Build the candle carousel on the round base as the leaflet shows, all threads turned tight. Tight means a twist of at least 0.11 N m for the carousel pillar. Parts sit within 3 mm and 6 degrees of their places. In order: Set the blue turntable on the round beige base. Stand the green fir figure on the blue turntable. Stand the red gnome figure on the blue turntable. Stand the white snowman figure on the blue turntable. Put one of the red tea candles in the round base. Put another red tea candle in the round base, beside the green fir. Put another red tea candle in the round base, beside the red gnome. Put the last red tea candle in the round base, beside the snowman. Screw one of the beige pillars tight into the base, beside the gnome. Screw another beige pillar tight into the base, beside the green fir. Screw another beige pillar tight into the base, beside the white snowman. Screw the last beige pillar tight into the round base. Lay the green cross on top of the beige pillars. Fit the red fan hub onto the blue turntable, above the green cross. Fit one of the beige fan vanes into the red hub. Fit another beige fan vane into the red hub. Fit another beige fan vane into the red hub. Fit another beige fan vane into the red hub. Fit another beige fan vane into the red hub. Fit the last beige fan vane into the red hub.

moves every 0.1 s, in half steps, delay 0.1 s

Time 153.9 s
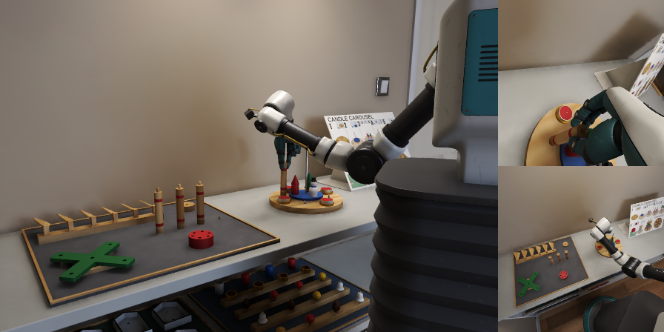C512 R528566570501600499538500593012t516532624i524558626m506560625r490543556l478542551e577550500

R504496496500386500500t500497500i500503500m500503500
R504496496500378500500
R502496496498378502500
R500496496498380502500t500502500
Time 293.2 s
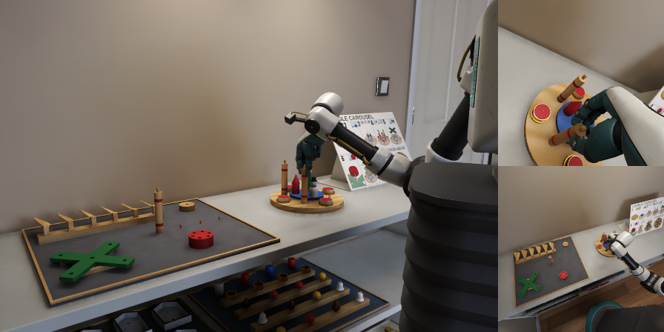C512 R543567549499600501487499599012t514533625i524561626m506560626r490542557l478542551e608559487

R500496498502484498500t501500500i500500501m500499500r500499500
R504496500500412498500t501498500i500502500m500502500r500499501
R504494498500384498500t501496500i500505500m500504500
R502496498500382498500
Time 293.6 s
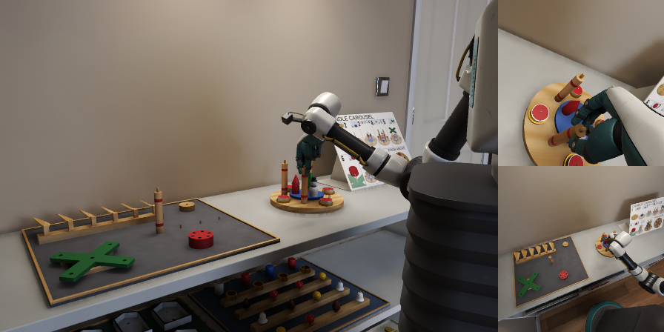C512 R543567549500600501472499596016t515531625i524562626m506561626r490542557l478542551e606559486

R498496496500384498500
R498498496498386500500i499500500r500500502l500500502
R500496496498390500500r500497503l501498505
R502496498498392500500t500501500m501500500r500499506l500499503
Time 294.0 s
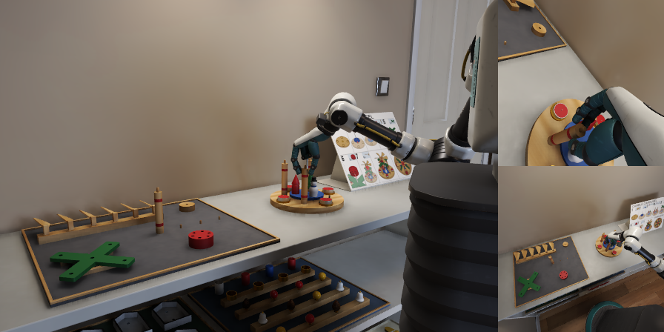C512 R543567549501600502413500549021t515529624i524565626m505564626r490541558l478542553e630550504

R500496498498396500500r500500504l501497504
R498496500498396500500r500500503l501498503
R498496500498396500500t500505500i500494500m500494500r500500504l501499504
R498496500498392500500
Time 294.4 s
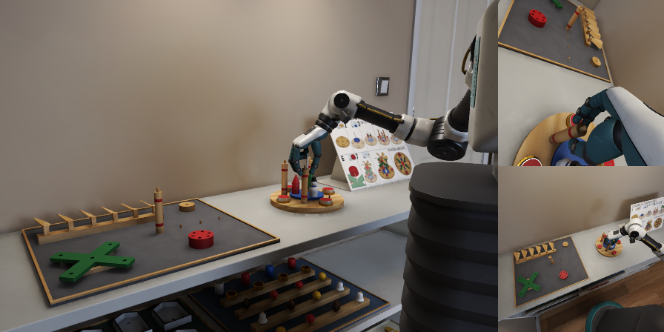C512 R544567549501600502402502480020t515530624i523565626m506564626r490540564l479538558e634537516

R498494498498420500500t500505500i500498499m500499499
R500496496498496500500t500501500i500497499m500498499
R504496496500566502500t501506498i500495498m500496498r500500499l500500499
R506496494500598502500t501509497i499494499m500494498r500500497l500500498
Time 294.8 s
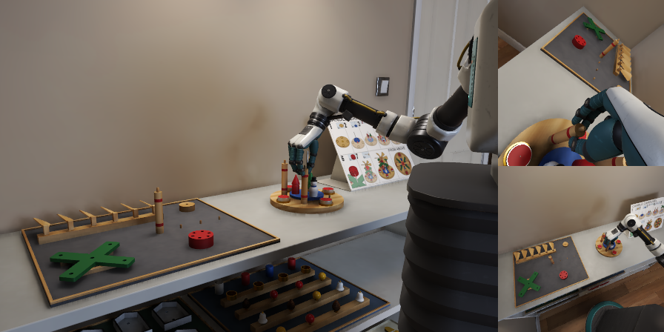C512 R543567550501600501412501452014t515532625i524562626m506561625r490540566l479539560e623536518

R504494496500602502500t501510497i499494499l501500497
R500496496500602502500m500493497r500500497
R498496496502606502500t502508498i499493498r500500497l501501497
R498496496502608502500r500500497
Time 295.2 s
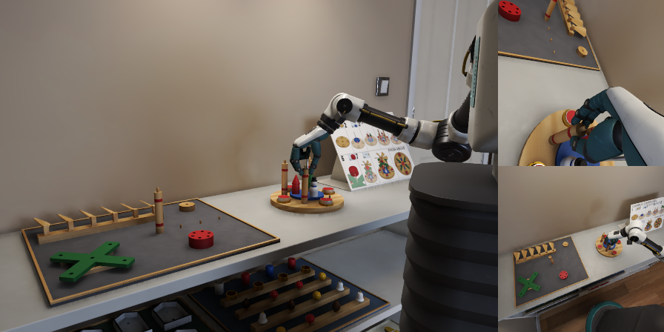C512 R544567549501600501402501518012t514533624i524561626m507561626r490540563l480539557e637539515

R498494496502610502500r500500497l500500498
R498494496502612502500i498495498m499494498r500500497l500500498
R498496496500616500500
R498496498500616500500t502509497r500501497l500501498
